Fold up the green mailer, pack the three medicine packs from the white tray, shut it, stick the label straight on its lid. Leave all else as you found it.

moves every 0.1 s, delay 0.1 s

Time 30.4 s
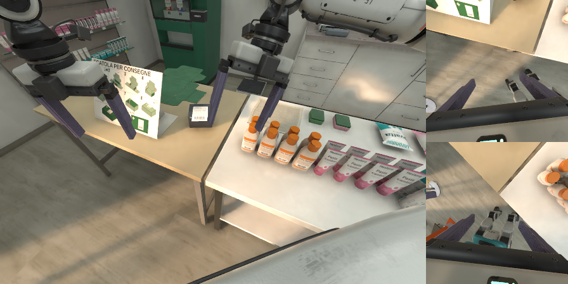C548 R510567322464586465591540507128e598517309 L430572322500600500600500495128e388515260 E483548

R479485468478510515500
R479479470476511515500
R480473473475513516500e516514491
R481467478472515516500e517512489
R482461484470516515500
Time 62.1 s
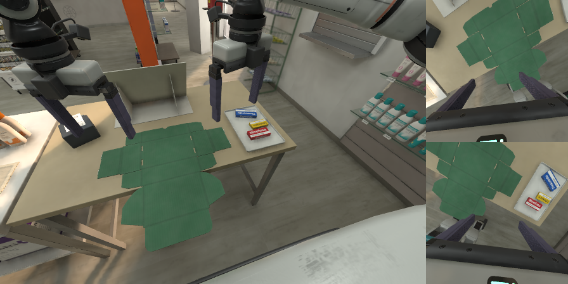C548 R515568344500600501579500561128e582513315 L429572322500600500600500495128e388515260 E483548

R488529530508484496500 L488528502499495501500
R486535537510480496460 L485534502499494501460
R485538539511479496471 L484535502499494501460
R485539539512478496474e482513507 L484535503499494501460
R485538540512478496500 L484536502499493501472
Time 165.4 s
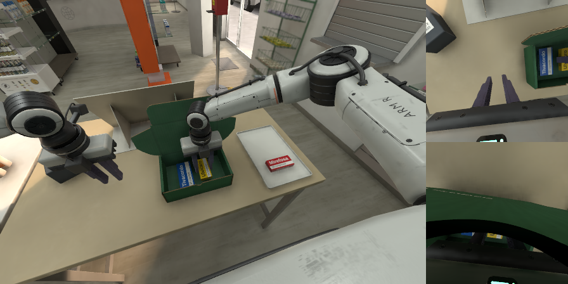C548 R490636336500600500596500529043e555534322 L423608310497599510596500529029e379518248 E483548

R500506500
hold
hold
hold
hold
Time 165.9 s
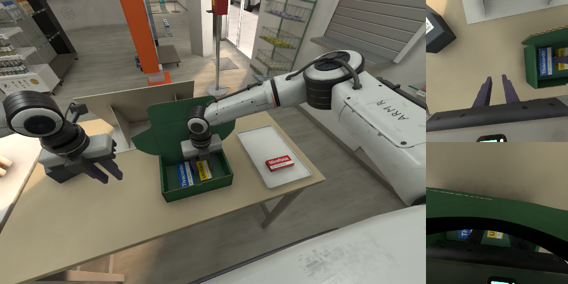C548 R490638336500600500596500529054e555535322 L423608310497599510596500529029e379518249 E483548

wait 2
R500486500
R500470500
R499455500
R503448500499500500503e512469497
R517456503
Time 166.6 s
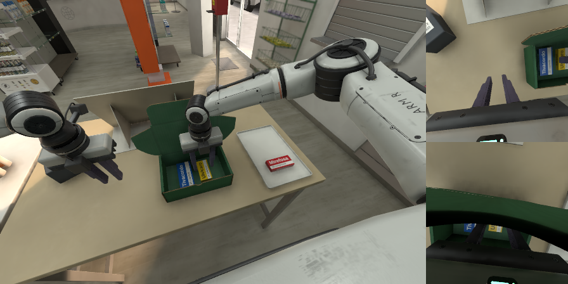C548 R490623336500600501596500529054e559525322 L423608310497599510596500529029e379518248 E483548

R534471505500500500509
R552486507
R563495509499500500505
R567498510e556499483
R566500509499498499500e552499479
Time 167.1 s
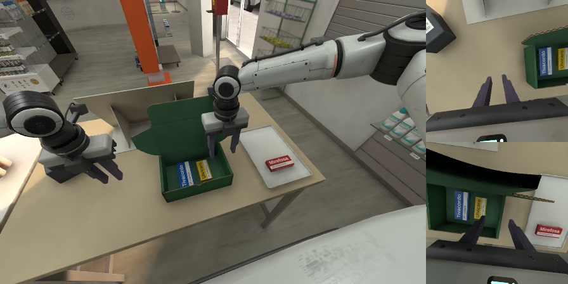C548 R515611340499600500596501529068e586521316 L423608310497599510596500529029e379518248 E483548

R559503508500488499500e544504479
R552508506500476499500e537508480
R544511504500463499500e530509482
R539514503500454499503e524510484
R537516502500450499500e522510484
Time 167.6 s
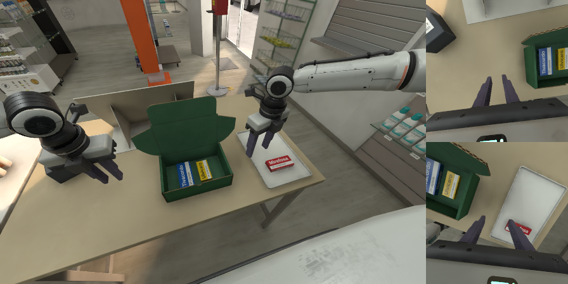C548 R544615343499600500574501567068e607525305 L423608310497599510596500529029e379518249 E483548

R536516502500449499500e519510485
R536516502500450500500e518509484
R535515503501451500500e517509484
R529512502501459500500e513507487
R521509501500470499500e509507491
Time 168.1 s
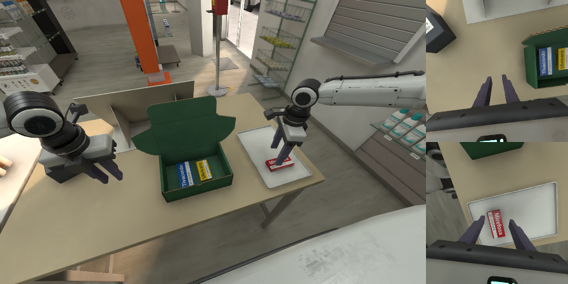C548 R565625344499600500483500599071e616530296 L423608310497599510596500529029e379518249 E483548

R512505501500483499500e505504494
hold
hold
hold
R500507500
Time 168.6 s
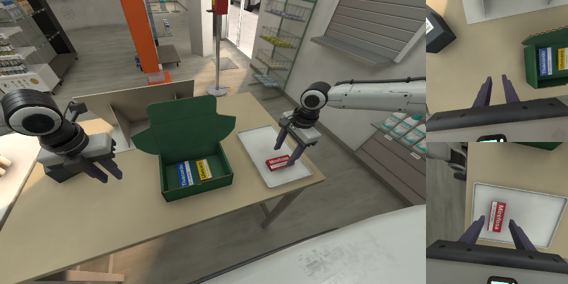C548 R568624345500600500469500595071e617530295 L423607311497599510596500529029e379518248 E483548

R500514499
R500520499500501500500
R500523499
R500520499
R500514500
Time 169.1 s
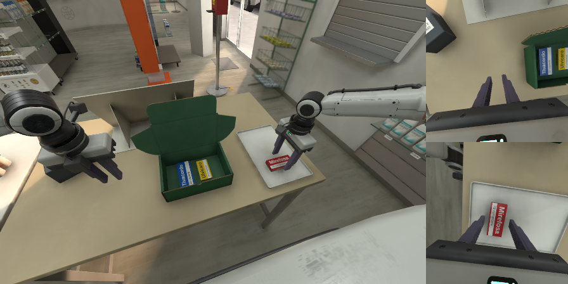C548 R568634344500600499470501595071e615533297 L423607310497599510596500529029e379518248 E483548

R500507500
R500502500
R500500500500501500500
R500500500500501500463
hold
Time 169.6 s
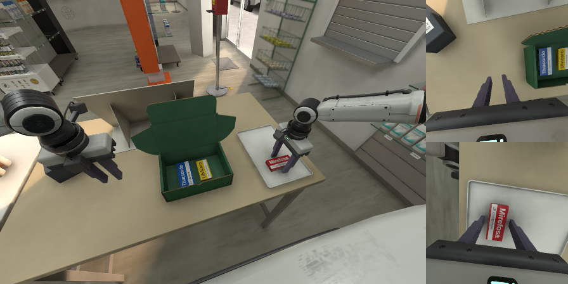C548 R568637344500600500471500596071e615534298 L423607310497599510596500529029e379518248 E483548

hold
hold
hold
hold
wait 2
R500486500
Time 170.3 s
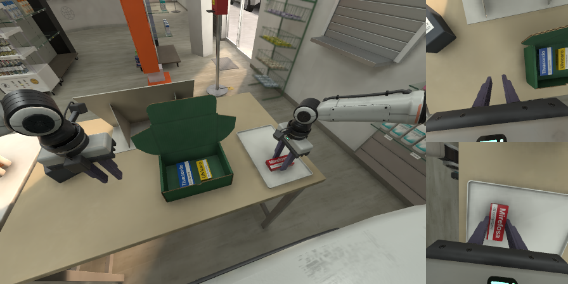C548 R568637344500600500471500596046e615534298 L423607310497599510596500529029e379518248 E483548

R498472500500502500500
R490467499500514500500
R480469499500528500500e496489504
R470475499500539500500e487488513
R464481499499547500500e483490517
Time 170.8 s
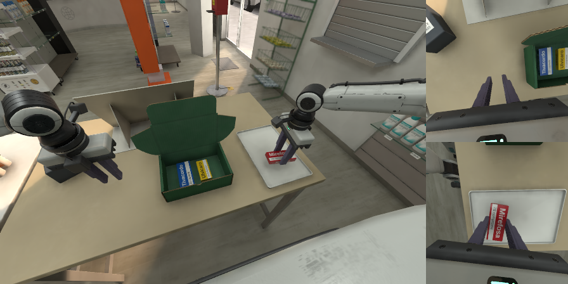C548 R562623344500600501500499600046e614529298 L423608310497599510596500529029e379518249 E483548

R463484498499551500500e480490518
R463484498500551500500
R463484498500551500500
R461485498500549501500
R455489495500538501500e469490519
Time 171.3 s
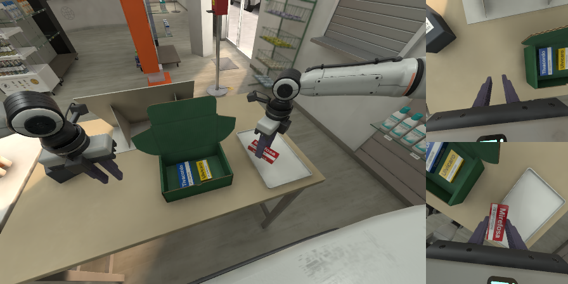C548 R539613343500600500587500550046e602525308 L423608310497599510596500529029e379518249 E483548

R447493492500525500500e460490522
R439497489500512500500e452494523
R434501487e447498521
R433501487e444500517
R433501486500500501500e442500512
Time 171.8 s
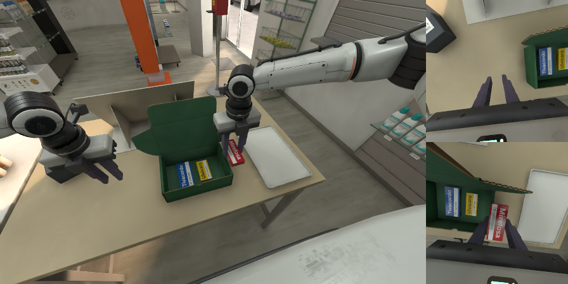C548 R505612336501600500596499529046e574522319 L423608310497599510596500529029e379518249 E483548

R432501486
R434501487
R446501489
R460501492e465502496
R479500497e482500497
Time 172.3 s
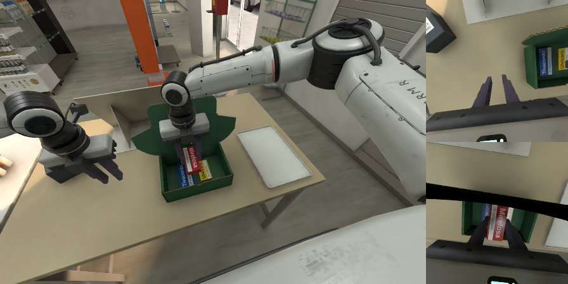C548 R476612330501600499596499529045e545524320 L423608310497599510596500529029e379518249 E483548

R494500500
hold
hold
R500513501
R500527502
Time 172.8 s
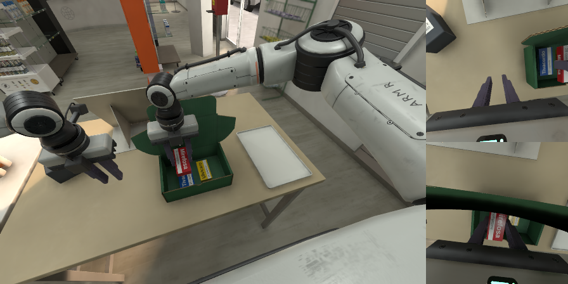C548 R472614330500600500596500529045e543526320 L423608310497599510596500529029e379518249 E483548

R500539503
R499543503e492524500
R499534502e493516499
R499520501501500501511
R500509500
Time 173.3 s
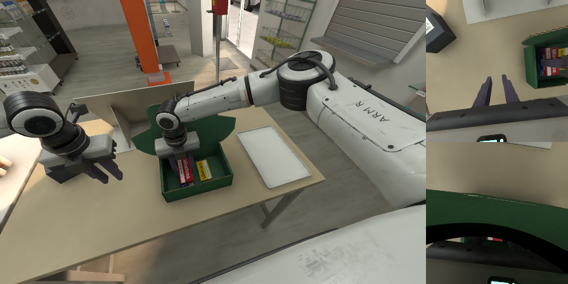C548 R472633331500600500596500529045e540536320 L423608310497599510596500529029e379518249 E483548

hold
R500500500
hold
hold
hold
